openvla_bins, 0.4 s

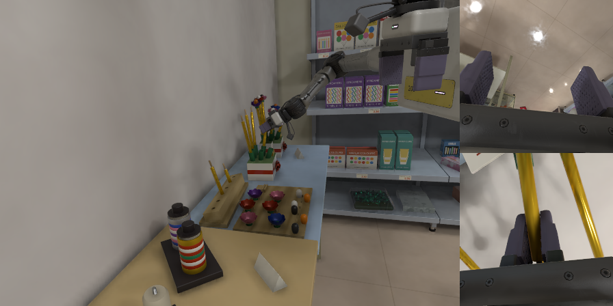R 159 -113 1353, -77 49 42, -44 8 -90, 13. L 302 -125 493, 9 95 30, -1 -30 95, 94. Base. Camera 525, -9 -95 -30

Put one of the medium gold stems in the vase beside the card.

128 129 128 128 128 128 29 128 128 128 128 128 128 255 128 128 128
